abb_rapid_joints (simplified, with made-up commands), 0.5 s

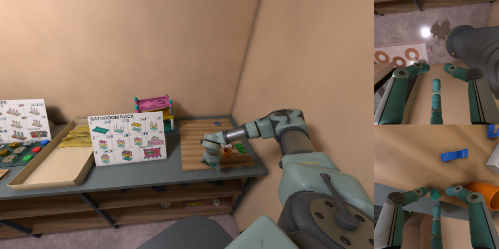R joints 78 61 -113 108 -146 82 -24, 432 -409 41, 12 -25 -96, -51 -85 16, 44, tips 0 -30 146, 26 15 147, -26 15 147. L joints 110 73 -80 136 -114 133 -72, 300 325 361, 0 0 -100, 0 -100 0, 34, tips 0 25 146, 21 -12 147, -21 -13 147. Torso joints 487. Base. Head -30 37. Camera 100 -43 686, 68 -40 -61, -50 -86 0
T_ROB_R: MoveAbsJ [78.4,61.3,-112.7,108.5,-146.4,82.3,-24.4], v10, fine, tool0;
T_ROB_R: g_MoveTo 43.8;
T_ROB_R: Set_thumb [0.0,-29.6,146.4];
T_ROB_R: Set_index [26.1,15.3,147.0];
T_ROB_R: Set_middle [-25.8,15.0,146.6];
T_ROB_L: MoveAbsJ [109.7,73.0,-80.2,135.7,-113.8,133.1,-72.3], v10, fine, tool0;
T_ROB_L: g_MoveTo 33.9;
T_ROB_L: Set_thumb [0.0,25.1,146.5];
T_ROB_L: Set_index [21.4,-12.5,146.7];
T_ROB_L: Set_middle [-21.5,-12.5,146.7];
Set_torso [487.2];
Set_base [0.0,0.0,0.0];
Set_head [-30.1,37.4];

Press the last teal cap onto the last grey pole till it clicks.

T_ROB_R: MoveAbsJ [76.6,60.6,-112.6,107.1,-147.0,80.6,-23.5], v30, fine, tool0;
T_ROB_R: g_MoveTo 42.3;
T_ROB_R: Set_thumb [0.0,-27.7,146.4];
T_ROB_R: Set_index [23.6,13.8,146.9];
T_ROB_R: Set_middle [-23.9,13.5,146.5];
T_ROB_L: Set_thumb [0.0,24.7,146.6];
T_ROB_L: Set_index [21.8,-12.2,147.1];
T_ROB_L: Set_middle [-21.8,-12.2,147.1];
Set_base [0.0,0.1,0.0];
Set_head [-30.3,37.5];
